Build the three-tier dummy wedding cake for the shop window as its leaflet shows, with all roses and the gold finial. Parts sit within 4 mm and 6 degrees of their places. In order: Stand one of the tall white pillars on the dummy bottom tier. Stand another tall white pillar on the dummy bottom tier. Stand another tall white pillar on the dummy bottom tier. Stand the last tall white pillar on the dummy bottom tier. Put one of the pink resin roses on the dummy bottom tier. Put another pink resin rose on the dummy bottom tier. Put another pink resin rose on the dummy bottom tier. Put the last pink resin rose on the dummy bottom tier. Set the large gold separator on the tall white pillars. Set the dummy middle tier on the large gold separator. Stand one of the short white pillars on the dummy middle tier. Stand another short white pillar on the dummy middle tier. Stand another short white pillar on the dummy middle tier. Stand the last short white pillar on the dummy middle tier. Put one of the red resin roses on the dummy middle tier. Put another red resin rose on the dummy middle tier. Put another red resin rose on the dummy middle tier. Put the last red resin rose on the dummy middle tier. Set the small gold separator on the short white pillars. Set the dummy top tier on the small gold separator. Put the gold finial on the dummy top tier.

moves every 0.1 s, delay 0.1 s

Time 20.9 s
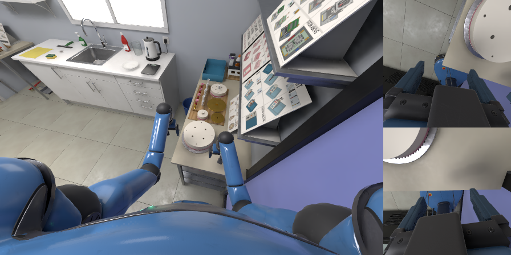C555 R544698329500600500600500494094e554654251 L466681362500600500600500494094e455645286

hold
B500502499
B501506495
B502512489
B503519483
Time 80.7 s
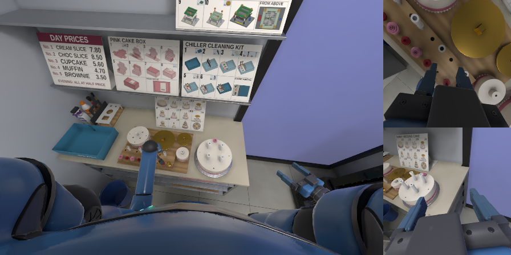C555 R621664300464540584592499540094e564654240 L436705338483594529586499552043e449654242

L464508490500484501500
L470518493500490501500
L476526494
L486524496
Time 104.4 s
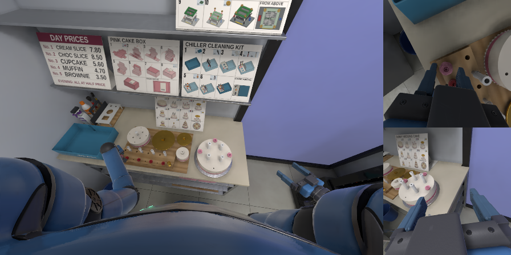C555 R621664300464541584592499540094e564654240 L370719340475594523568500574043e434652264

L501518499
L500516499
L500511500
L500505500
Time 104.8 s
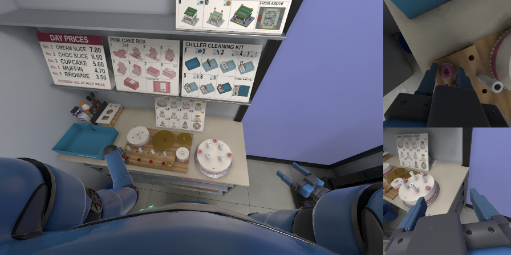C555 R621664300464541584592499540094e564654240 L370726339475594523568500574043e433651265

hold
hold
L500500500500500500460
L500500500500500500460
L500500500500500500460
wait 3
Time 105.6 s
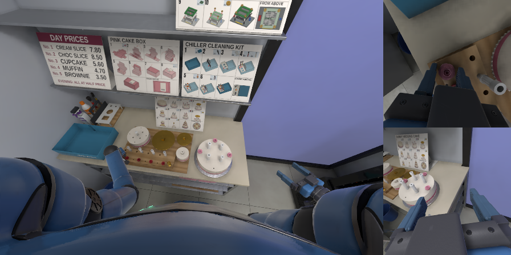C555 R621664300464541584592499540094e564654240 L370727340475594523568500574043e433651265

hold
L500500500500500500468
hold
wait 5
L500493500
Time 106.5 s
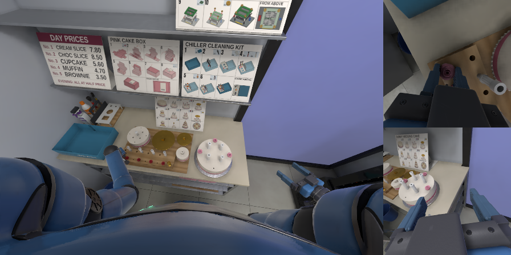C555 R621664300464541584592499540094e564654240 L370727340475594523568500574031e433651265

L500485500
L503473499
L509464498500501500500
L519468497500504500500
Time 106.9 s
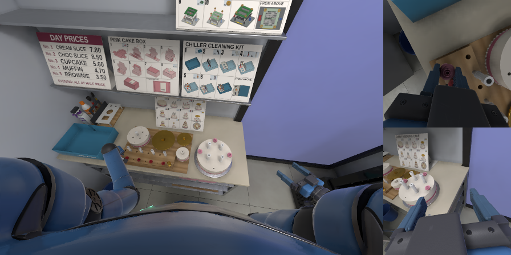C555 R621664300464541584592499540094e565654240 L372718339475594523568500574031e435652263

L529477496500508500500
L539487495500512500500
L547493495500514499500
L551496494500515499500
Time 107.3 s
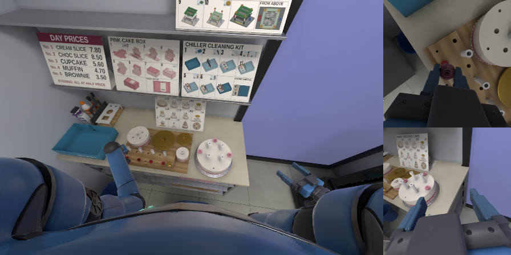C555 R621664300464541584592499540094e564654240 L386709338478594527577500563031e441654256

L554496493500516500500
L555496493500516500500
L555496492500515499500
L555496492500515499500
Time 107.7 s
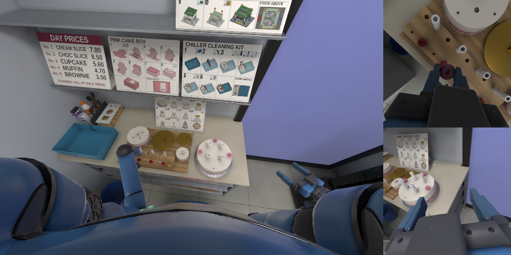C555 R621664300464541584592499540094e564654240 L409707335484594531590501544031e449654244

L556496493500516500500
L556496493500516500500
L555496493500515499500
L555496493500515499500
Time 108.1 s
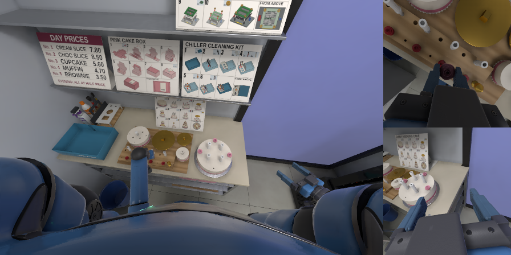C555 R621664300464541584592499540094e564654240 L433705331491594534598501522031e451654234

L555496492500515499500
L556496492500515499500
L556496492500516499500
L556496492500516499500
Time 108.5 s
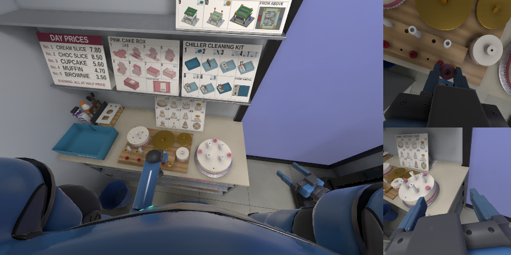C555 R621664300464541584592499540094e564654240 L458703328499594535600501500031e447653229

L556495492499515499500
L556495493499515499500
L556496493500516499500
L556496492500516499500
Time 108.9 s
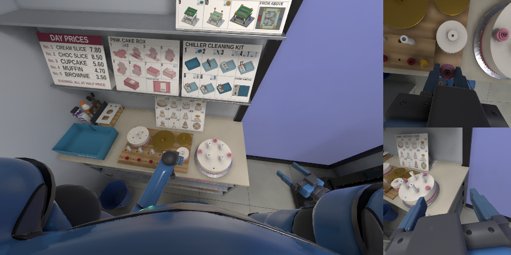C555 R621664300464541584592499540094e564654240 L482701324507594534597501477031e443653232

L556496492500516499500
L556495492500515499500
L556495492499515500500
L556495492499515500500
